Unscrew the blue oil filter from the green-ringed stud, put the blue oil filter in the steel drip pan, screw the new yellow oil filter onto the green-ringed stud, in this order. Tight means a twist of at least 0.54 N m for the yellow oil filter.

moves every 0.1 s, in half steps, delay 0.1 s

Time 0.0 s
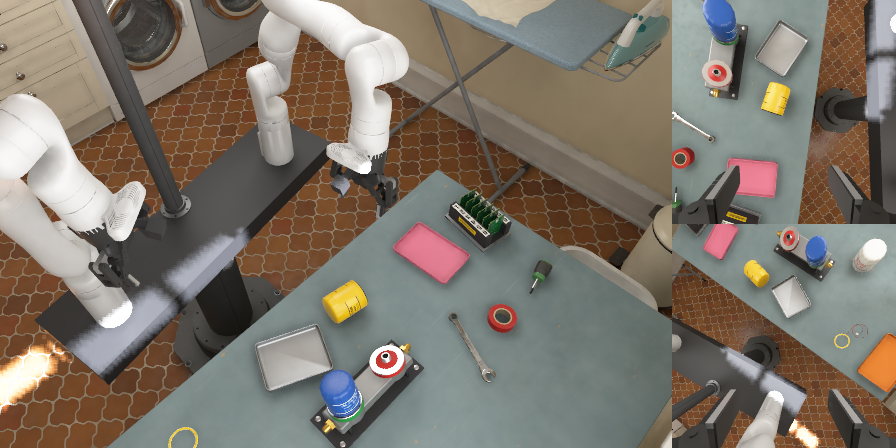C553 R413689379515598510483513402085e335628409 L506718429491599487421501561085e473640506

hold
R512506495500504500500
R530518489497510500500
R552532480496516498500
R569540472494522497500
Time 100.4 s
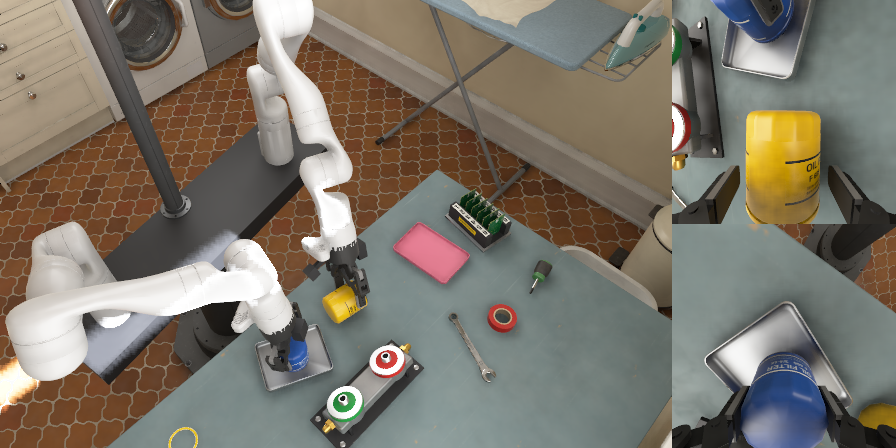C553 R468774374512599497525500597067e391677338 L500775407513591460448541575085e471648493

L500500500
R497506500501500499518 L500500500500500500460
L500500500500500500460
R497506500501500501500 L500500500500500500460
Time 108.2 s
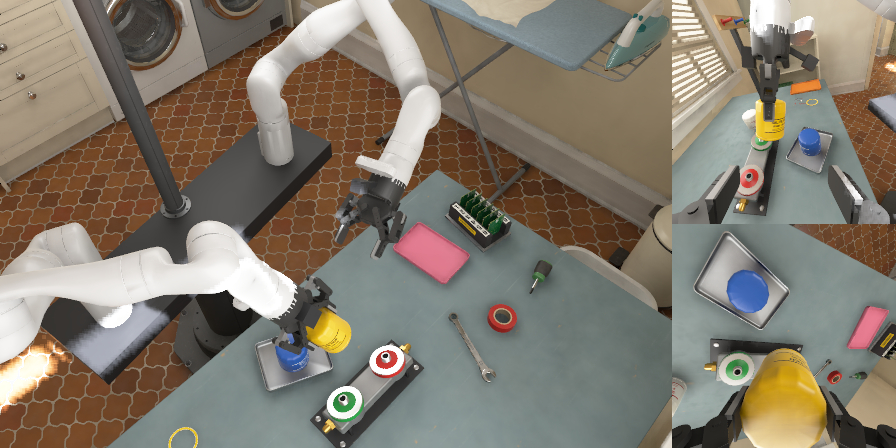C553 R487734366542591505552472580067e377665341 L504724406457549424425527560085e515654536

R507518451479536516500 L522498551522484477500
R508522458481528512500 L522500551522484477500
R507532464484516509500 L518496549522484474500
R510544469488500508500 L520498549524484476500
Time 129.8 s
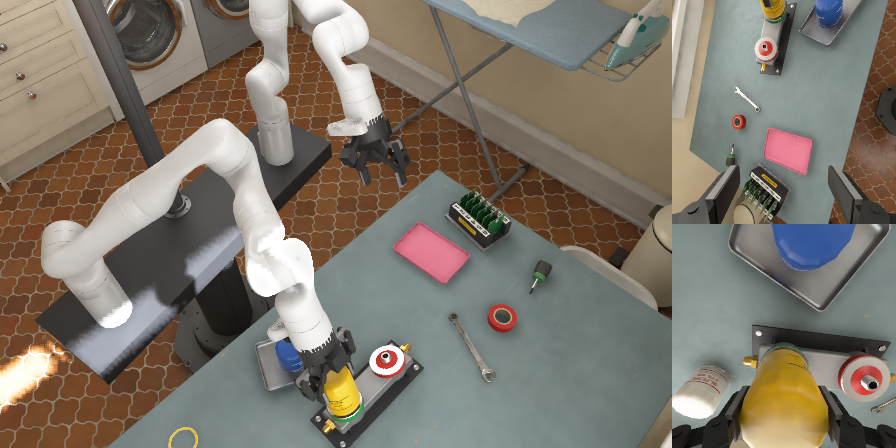C553 R492755348524594476563503578067e441686439 L520721445527588461423544547085e461628542

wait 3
R500498500500500500511
R500500500
hold
R500500500499496501500
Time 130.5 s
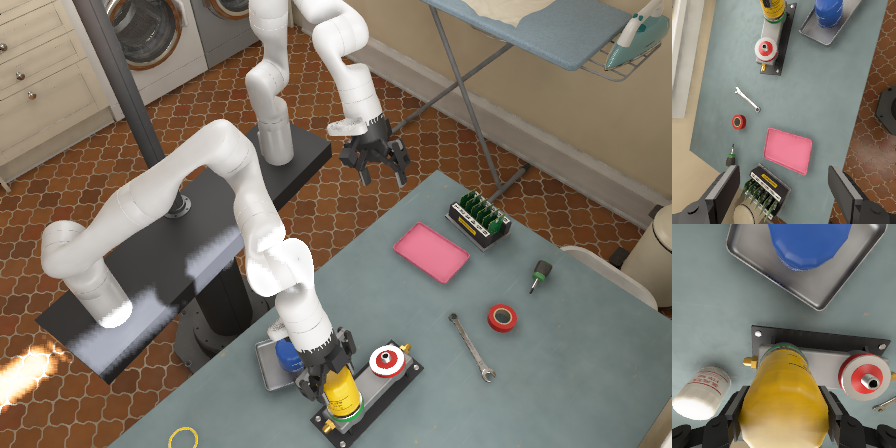C553 R492755348524594476564503577067e441686439 L520721445527588461423544547085e461628542

R500502500493476507500e486474497
R499504501490456512500e472446490
R497500500487448515500e465438483
R499500499484444515500e461436478
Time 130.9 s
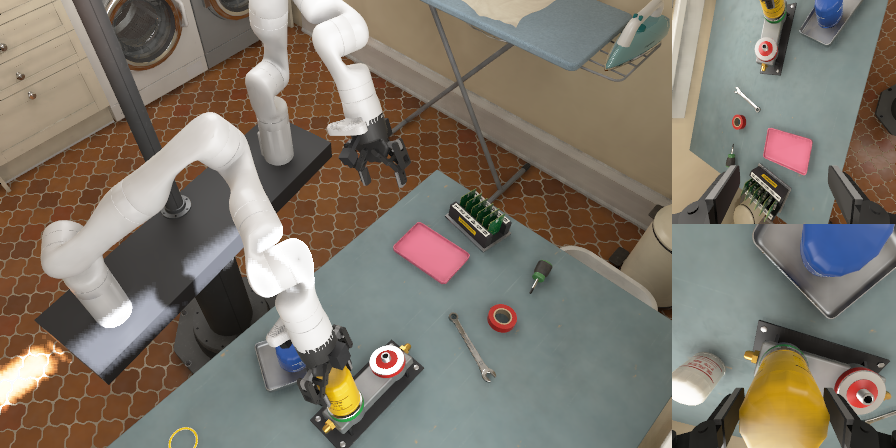C553 R492755348524594476544511589078e438680438 L520721445527588461423544547085e461628542

R501500501484440515500e459434473
R499500501484438518500e456436464
R499498501484434518500e455438457
R500498500482430516500e454442450
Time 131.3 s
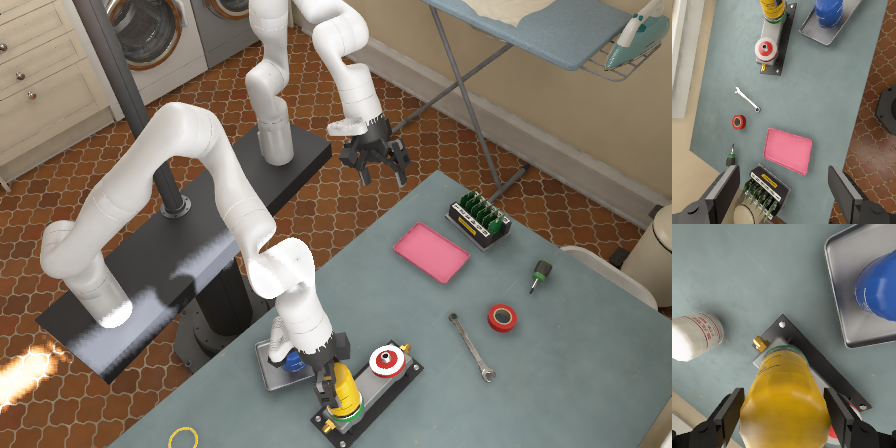C553 R492755348524594476496526597078e429665431 L520721445527588461423544547085e461628542

R500498500481430518500e453448445
R500498503482436516500e459458446
R501498501484442515500e466468450
R499500499487444515500e471476453
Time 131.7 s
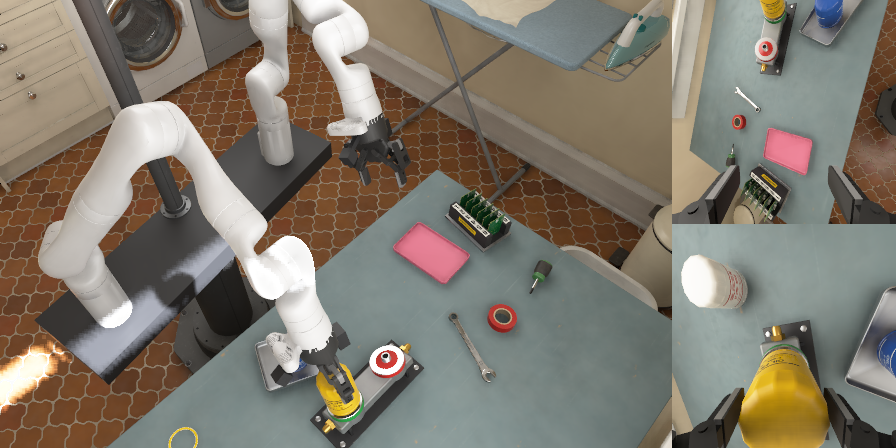C553 R492755348524594476445534576078e420654419 L520721445527588461423544547085e461628542

R500500500487446515500e480484467
R500498500485446513500
R500500503485444513500
R497500500485446513500
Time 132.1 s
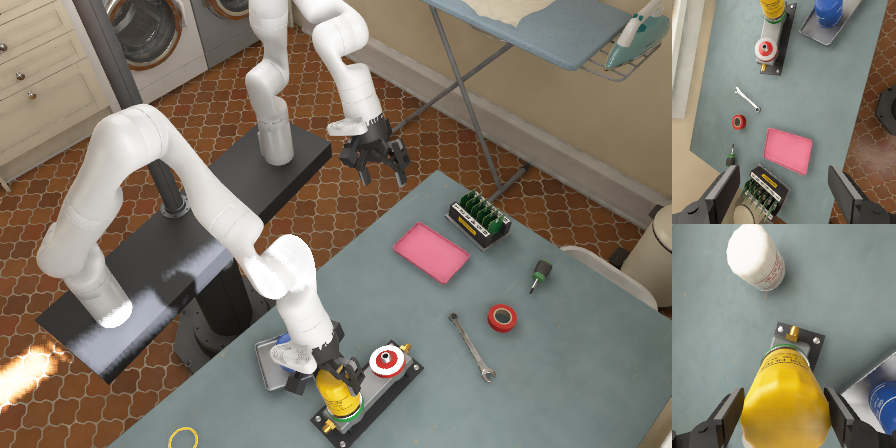C553 R492755348524594476415532541078e415650411 L520721445527588461423544547085e461628542

R499500499487446515500
R500502500487446515500
R500502500485446513500
R500500500485444513500
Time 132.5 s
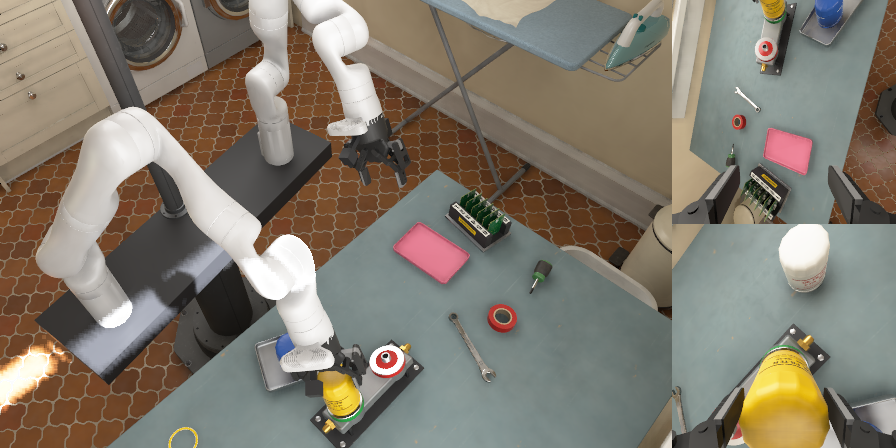C553 R492755348524594476403524497078e413649407 L520721445527588461423544547085e461628542

R499500499487444515500
R499500499487446515500
R501500501487446512500
R500498500487444512500
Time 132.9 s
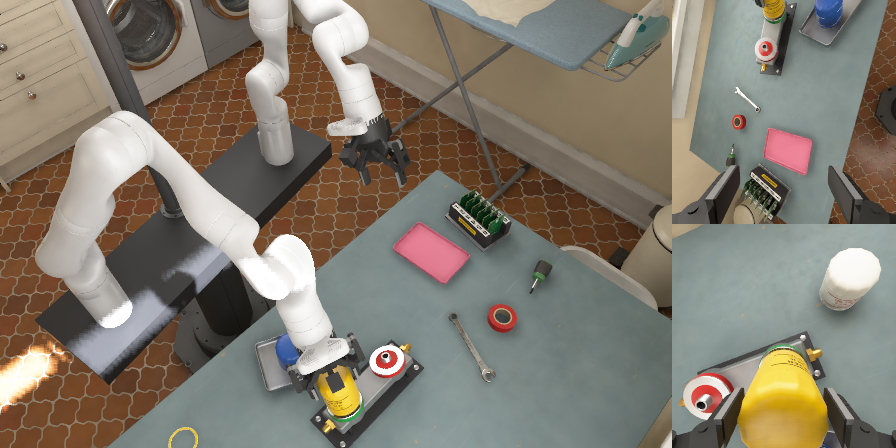C553 R492755348524594476412510454078e411648403 L520721445527588461423544547085e461628542

R499500499487444515500
R501500501487446515500
R501502501485446513500
R500500500485444513500
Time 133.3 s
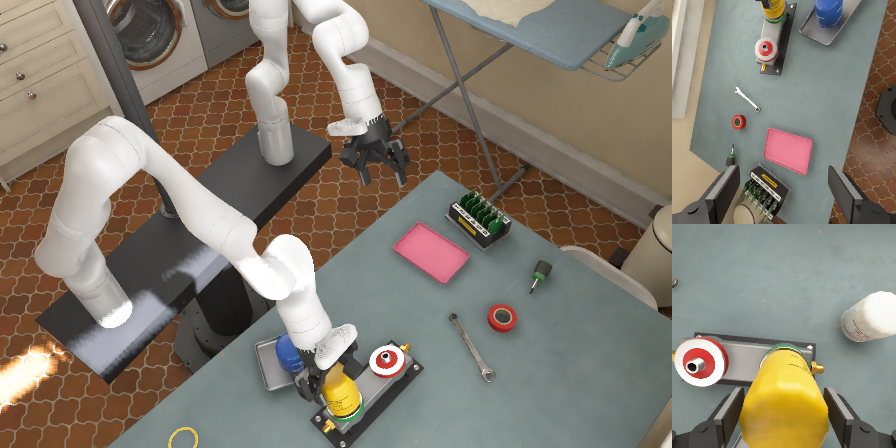C553 R492755348524594476440495420078e409647399 L520721445527588461423544547085e461628542

R499498499487444515500
R500498500487446515500
R500502500485446513500
R501502501485444513500
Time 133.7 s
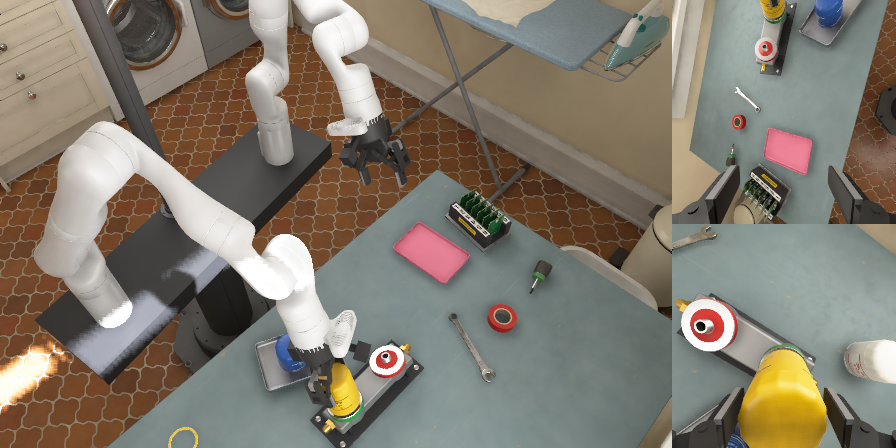C553 R492755348524594476480480404078e407647395 L520721445527588461423544547085e461628542

R499500499487446515500
R500498500488446514500
R500500500488446514500
R500502500487446515500
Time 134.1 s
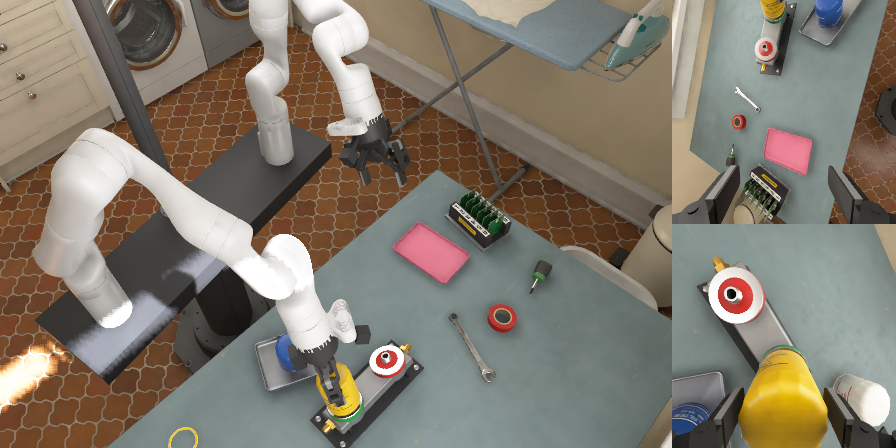C553 R492755348524594476525470408078e405647392 L520721445527588461423544547085e461628542

R501502501485446513500
R499500499487448512500
R499498499488448514500
R500498500487446515500
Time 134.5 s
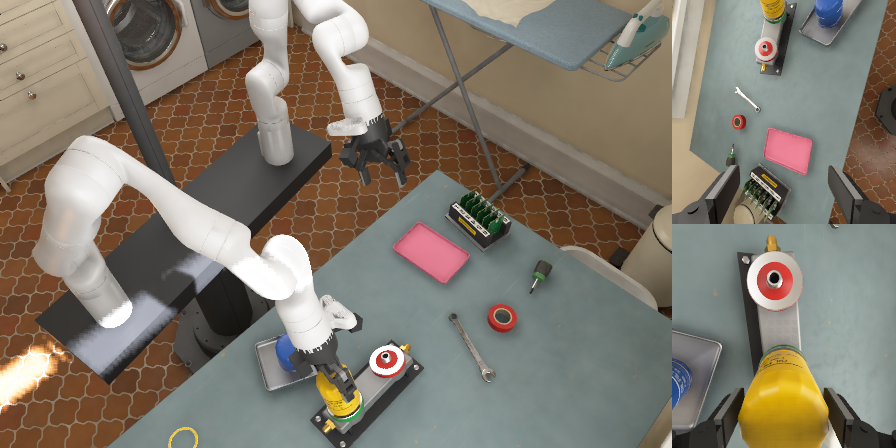C553 R492755348524594476563466430078e404647388 L520721445527588461423544547085e461628542

R501502501487446515500
R500502500485446513500
R500500500485446513500
R500500500488448514500
